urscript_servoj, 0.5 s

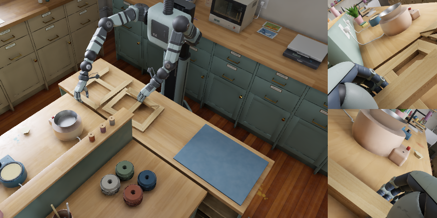R joints 98 9 31 51 5 -9 -15, 720 -107 15, 6 32 -94, 100 3 8, 34, tips 13 16 104, 18 62 105, 4 62 105, -11 62 102. L joints 138 8 -9 119 -23 21 -5, 528 192 86, 11 -32 -94, -99 -4 -10, 35, tips 13 -13 105, 17 -61 106, 3 -61 105, -11 -61 102. Torso joints 733. Base. Camera 1445 995 1303, -56 -39 -73, -62 78 6
servoj([1.7100, 0.1627, 0.5410, 0.8852, 0.0945, -0.1620, -0.2612]) # right
rq_move(148) # right
set_thumb([0.013, 0.016, 0.104]) # right
set_index([0.018, 0.062, 0.105]) # right
set_middle([0.004, 0.062, 0.105]) # right
set_ring([-0.011, 0.062, 0.102]) # right
servoj([2.4107, 0.1417, -0.1548, 2.0711, -0.4047, 0.3752, -0.0846]) # left
rq_move(146) # left
set_thumb([0.013, -0.013, 0.105]) # left
set_index([0.017, -0.061, 0.106]) # left
set_middle([0.003, -0.061, 0.105]) # left
set_ring([-0.011, -0.061, 0.102]) # left
set_torso([0.733])
set_base([0.000, 0.000, 0.0000])

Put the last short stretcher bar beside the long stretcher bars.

servoj([1.7580, 0.1967, 0.5366, 1.0215, 0.0960, -0.0840, -0.2601]) # right
rq_move(195) # right
set_thumb([0.012, 0.028, 0.102]) # right
set_index([0.018, 0.056, 0.104]) # right
set_middle([0.004, 0.059, 0.104]) # right
set_ring([-0.010, 0.060, 0.101]) # right
servoj([2.4124, 0.1412, -0.1550, 2.0722, -0.4045, 0.3748, -0.0843]) # left
rq_move(192) # left
set_thumb([0.013, -0.018, 0.104]) # left
set_index([0.017, -0.057, 0.105]) # left
set_middle([0.003, -0.059, 0.105]) # left
